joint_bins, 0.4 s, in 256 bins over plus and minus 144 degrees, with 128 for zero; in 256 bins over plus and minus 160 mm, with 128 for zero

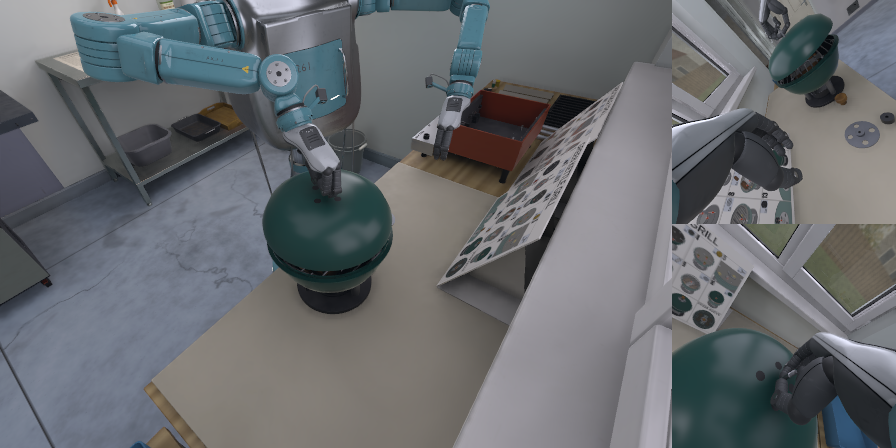R joints 110 56 -115 115 57 -62 74, 507 -259 1081, 0 0 -100, 100 -8 0, 0, tips 18 38 107, 19 53 109, 6 45 63. L joints 95 49 -113 105 86 -25 -2, 481 140 1002, 5 -9 -100, -54 84 -10, 30, tips 15 -24 125, 24 -69 126, 6 -69 125. Torso joints 399. Base. Camera 947 -547 1492, -60 42 -68, 61 79 -5

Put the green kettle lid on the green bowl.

128 128 127 127 127 130 128 0 128 128 128 128 128 128 128 128 128 128 128 128 128 128 128 128 79 128 128 128 128 128 128 128 128 128 128 128 128 128
